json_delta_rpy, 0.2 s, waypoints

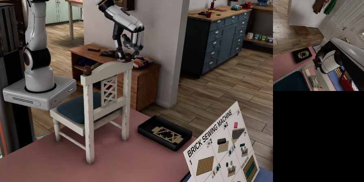R 636 -173 1144, 1 -1 -100, 97 22 1, 10, tips 14 44 177, 29 87 179, 9 63 105, -14 57 94, -30 56 84. Base. Camera 955 -1099 1460, -26 86 -44, 95 31 5

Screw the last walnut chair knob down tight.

{"arm": {"position": {"x": 0.2, "y": 0.0, "z": 0.9}, "rotation": {"roll": -0.2, "pitch": -0.8, "yaw": -0.1}, "grip": 0.01, "thumb": {"thumb_x": 4.3, "thumb_y": 0.9, "thumb_z": -0.5}, "index": {"index_x": -2.5, "index_y": -0.5, "index_z": -0.4}, "middle": {"middle_x": 0.0, "middle_y": -0.1, "middle_z": 0.0}, "ring": {"ring_x": 0.0, "ring_y": 0.0, "ring_z": -0.3}, "little": {"little_x": 0.7, "little_y": 0.1, "little_z": -0.8}}, "base": {"forward": -0.4, "left": -0.1, "turn_left": 0.0}}
